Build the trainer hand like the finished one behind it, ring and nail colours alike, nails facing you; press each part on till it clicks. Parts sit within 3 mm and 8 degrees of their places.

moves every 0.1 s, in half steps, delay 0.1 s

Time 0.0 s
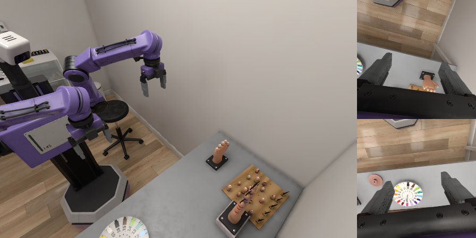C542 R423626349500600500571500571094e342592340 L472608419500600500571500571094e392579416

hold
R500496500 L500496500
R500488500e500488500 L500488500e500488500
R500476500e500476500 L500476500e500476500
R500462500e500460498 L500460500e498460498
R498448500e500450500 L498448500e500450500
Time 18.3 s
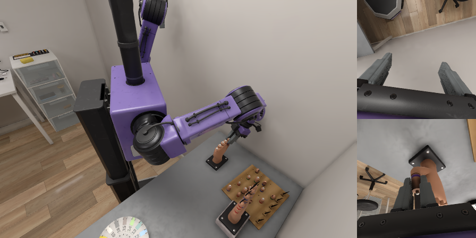C542 R570676400460591494514500401018e548576351 L474559520500600500473500596094e476528440

R500510498
R499516496
R499520496
R499524496
R499522496498498500500
R499520496
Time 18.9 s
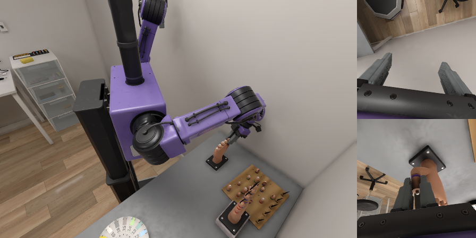C542 R570676400460591495514500401018e548577351 L473559520500600500473500596094e476528440

R498514498
R500506498
R500502500
R500498500
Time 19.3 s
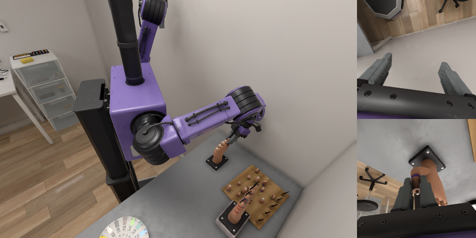C542 R570676400460591494514500401018e548577352 L474559520500600500473500596094e476528440

hold
hold
hold
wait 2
R500498500500500500510
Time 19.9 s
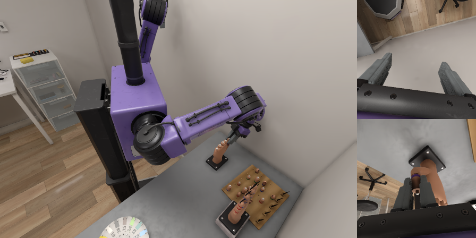C542 R570676400460591494514500401018e548576351 L474559520500600500473500596094e476528440

R500498500500500500509
hold
hold
R500488498
R500470498
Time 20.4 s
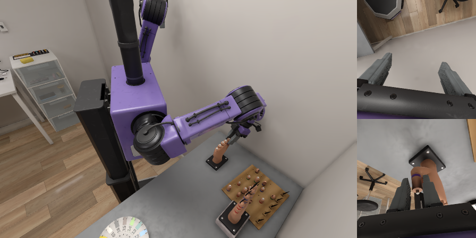C542 R570675400460591494514500401027e548576351 L474559520500600500473500596094e476528440

R499444494500490498500
R496422483501476494500e480434487
R496414462505452489503e472416477
R498422436506426483500
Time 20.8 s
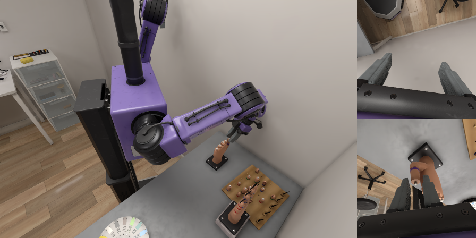C542 R570669399461592493518500402027e547571350 L474559520500600500473500596094e476528440

R508440412511404478500
R515460397514390476500
R523478390519386480500
R527492389520384482500e478450397
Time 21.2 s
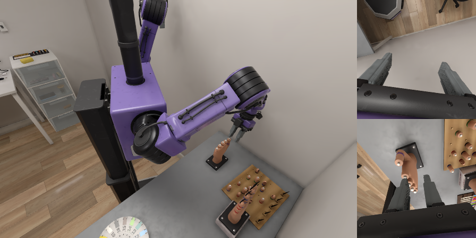C542 R570658388477596484559500419030e542557342 L474559520500600500473500596094e476528440

R529502392524384485500e481466385
R528510394527384490500e481482375
R528518396528384494500
R526524395529386498500
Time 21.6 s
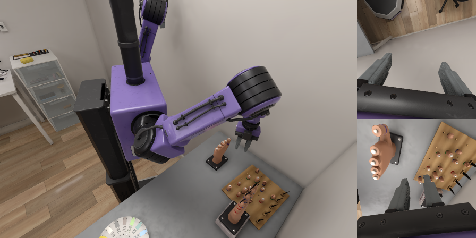C542 R575658371496599488595500470030e539550325 L474559520500600500473500596094e476528440

R526532395530386503500
R526540397529386507500
R523548399526384512500e493572388
R523556401523384516500e499578414
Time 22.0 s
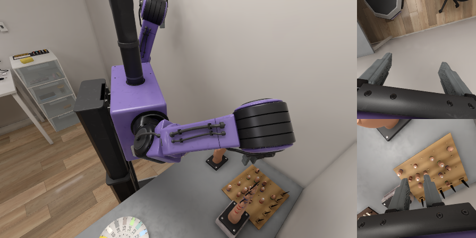C542 R579662354499600503595500531030e537556302 L474559520500600500473500596094e476528440

R518566402520384519500e511578445
R517578407519384523500e524580475
R512588419515390524500e538580505
R511598435511402523500e547578529
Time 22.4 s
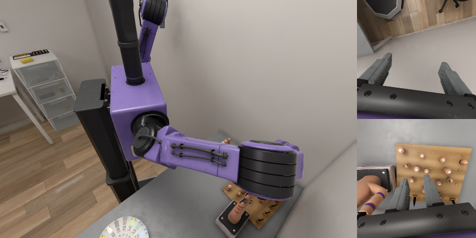C542 R582671339485598510559501581030e538568290 L474559520500600500473500596094e476528440

R505594458508424518500e544568539
R501582478506450512500e537556537
R500560492
R498534498
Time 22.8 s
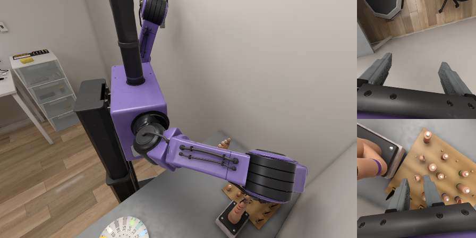C542 R584686330470595505517500599030e545580295 L474559520500600500473500596094e476528440

hold
hold
hold
hold
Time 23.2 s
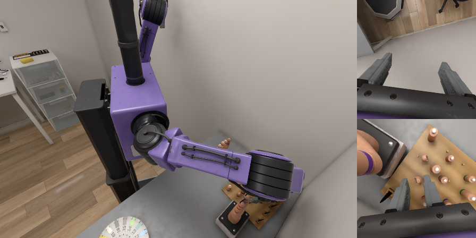C542 R583690330469595504513500599030e546582297 L474559520500600500473500596094e476528440

R502520500500496500500
R504540501500492500500
R504554501500490500500
R502554500
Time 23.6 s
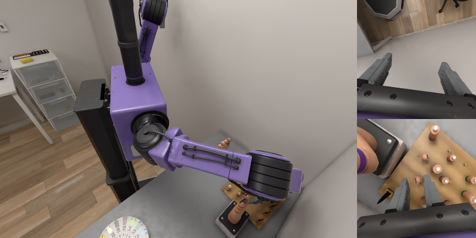C542 R584694330469595504510500599030e547584297 L474559520500600500473500596094e476528440

R502542500
R500528500
R500516500
R500506500
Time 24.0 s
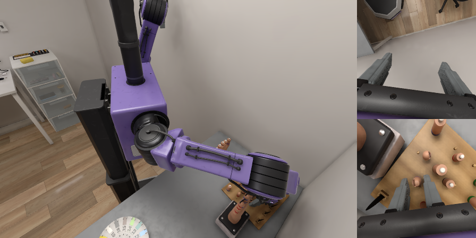C542 R584700330469595503508500600030e549589300 L474559520500600500473500596094e476528440

hold
R500500500500500500470
hold
hold
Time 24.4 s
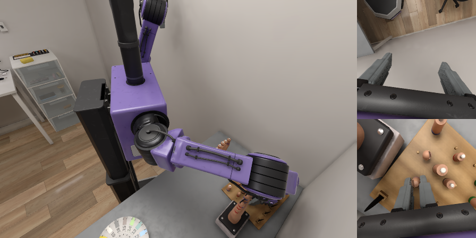C542 R584701330469595503508500600016e549590300 L474559520500600500473500596094e476528440

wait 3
R500480500
R500456502500504500500
R497426512500520500500
R494404525498540500500
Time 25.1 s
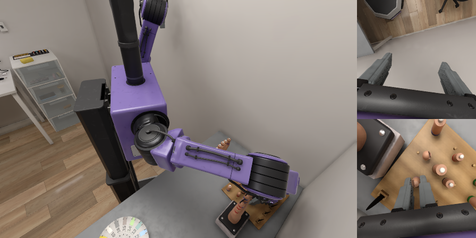C542 R584699330469595503508500600016e548588299 L474559520500600500473500596094e476528440

R488390555498568500500e468428468
R481384584500590500500e466428470
R473388611500606500500e465430475
R469396626502612502500e469436485
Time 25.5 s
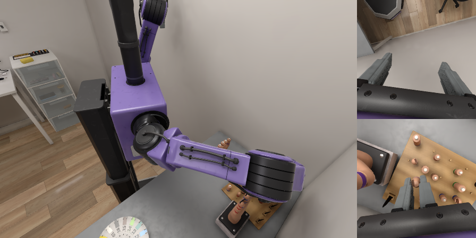C542 R583683337472595511537500593016e544578294 L474559520500600500473500596094e476528440

R469408636502616502500e475438501
R469416643502618500500e481434520
R469426645502620500500e486426544
R469432647502622500500e487414573
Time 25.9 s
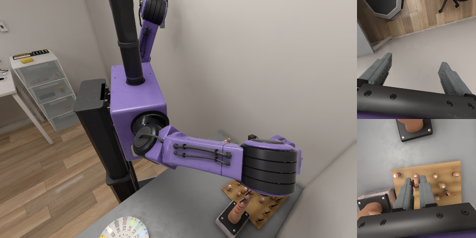C542 R578668357483595525584500555016e540568294 L474559520500600500473500596094e476528440

R467442646502622500500e486400608
R467450644502624500500e475392646
R469464636502622500500e461392682
R472478623502620500500
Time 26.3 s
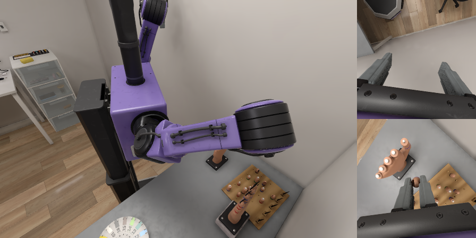C542 R574658380502595530600500493016e537553308 L474559520500600500473500596094e476528440

R478496597502606500500
R485512573500590498500
R493522541500566498500
R497528520500542498500
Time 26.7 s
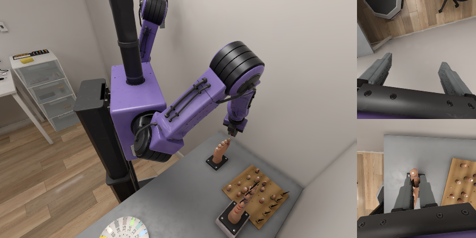C542 R570656397519595524578500438016e529540338 L474559520500600500473500596094e476528440

R499522506502522500500
hold
R500504500
hold
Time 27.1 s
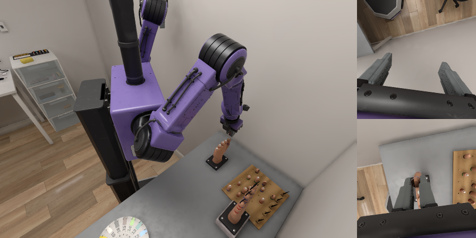C542 R569659400523595520565500424016e525540348 L474559520500600500473500596094e476528440

hold
R502516500
R503532503
R503542503
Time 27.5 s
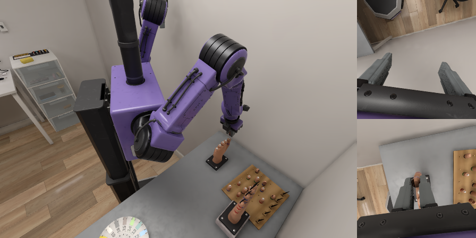C542 R569660400523595520565500424016e525540348 L474559520500600500473500596094e476528440

R502538502
R502528500
R500522498
R498518498
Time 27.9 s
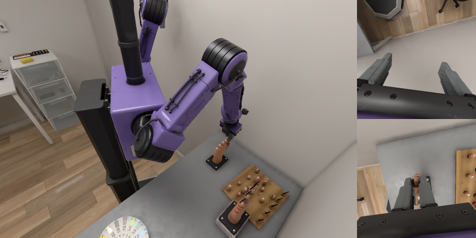C542 R570666400523595520565500424016e528544352 L474559520500600500473500596094e476528440

R497516497
R498514498
hold
hold
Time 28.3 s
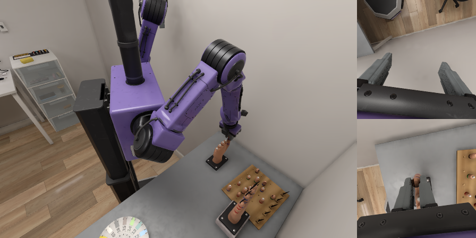C542 R570667400524595521565500424016e528545354 L474559520500600500473500596094e476528440

hold
R497520495
R497526495
R495532495
R495532495
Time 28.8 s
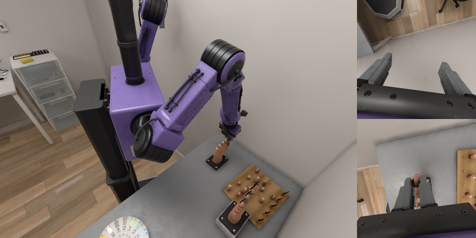C542 R570668400524595521565500424016e528545354 L474559520500600500473500596094e476528440

hold
hold
R498516498
R500506500
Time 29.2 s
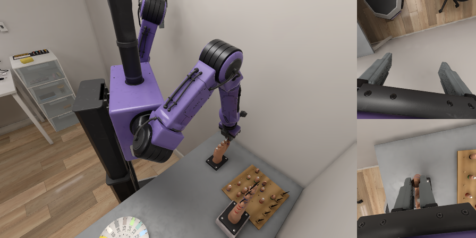C542 R570668400525594522565500424016e527545356 L473559520500600500473500596094e476528440

R500500500
R500498500
R500496500
hold
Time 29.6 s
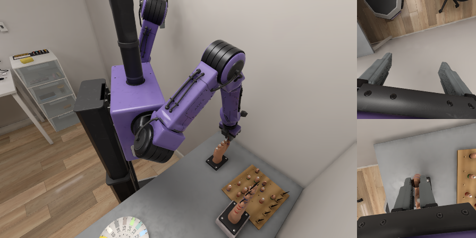C542 R570668400524595521565500424016e528545354 L474559520500600500473500596094e476528440

hold
hold
R500496500500500500513
hold
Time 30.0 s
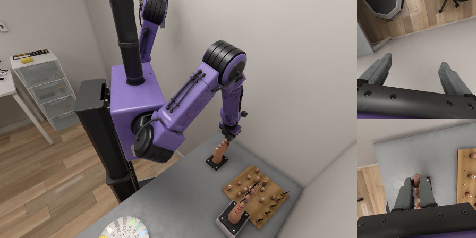C542 R570668400523595520565500424019e528545354 L474559520500600500473500596094e476528440

hold
hold
R500490500
R500470500
R504446491500496500500
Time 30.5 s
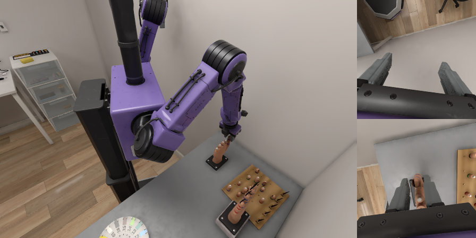C542 R570668400523595520565500424029e528545354 L474559520500600500473500596094e476528440

R510424474498490502500
R524428440498482502500
R541454401497476503500
R553492368497472505500
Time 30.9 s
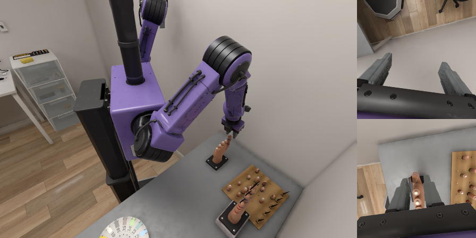C542 R571658397522595520568500427029e528540343 L474559520500600500473500596094e476528440

R561524352495472505500
R561546350495472505500e537556365
R559560351495472503500e532564380
R556568355495472503500
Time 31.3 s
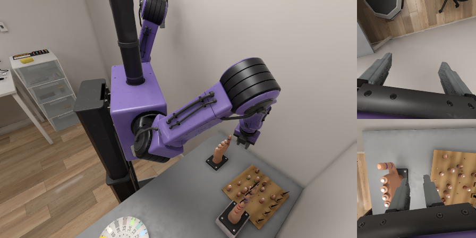C542 R580658376517596522578500438029e534545319 L474559520500600500473500596094e476528440

R555574357495474503500
R555582359493474503500
R554590363493474503500
R551592374494474501500e518590438
